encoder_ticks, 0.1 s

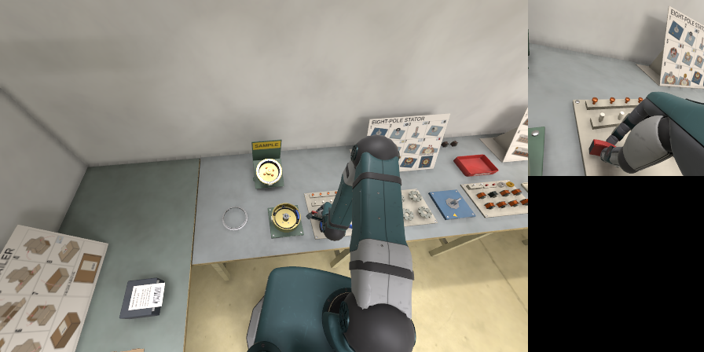R joints -3 71 123 -59 32, 490 51 838, 18 33 -93, 92 -38 5, 0, tips 15 38 124, 16 56 126, 7 44 68. Torso joints 817. Base. Head 14 55. Camera 10 190 1758, 56 14 -82, 24 -97 0
2017,2861,3444,1380,2412,0,15,38,124,16,56,126,7,44,68,817,0,0,2048,2207,2673

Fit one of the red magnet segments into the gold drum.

2021,2884,3445,1331,2481,0,16,46,122,18,47,123,6,44,66,817,0,0,2048,2206,2673
